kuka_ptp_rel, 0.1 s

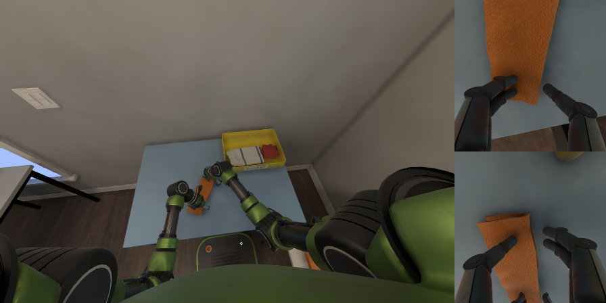R joints -27 6 82 26 -55 137, 487 28 814, 0 0 -100, -49 -87 0, 40, tips 0 -29 145, 12 28 146, -12 28 147. L joints -8 -13 101 39 -99 77, 343 116 814, 0 0 -100, -41 -91 0, 40, tips 0 29 146, 12 -28 147, -12 -28 147. Torso joints 718. Base. Head -8 56. Camera 103 -9 1712, 55 -8 -83, -14 -99 0

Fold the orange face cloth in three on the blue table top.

R: PTP_REL {A1 -0.02, A2 -0.05, A3 1.69, A4 -0.44, A5 -1.49, A6 0.85}
R: GRIP(40.9)
L: PTP_REL {A1 -0.08, A2 -0.12, A3 1.81, A4 0.23, A5 -1.26, A6 1.16}
L: GRIP(40.5)
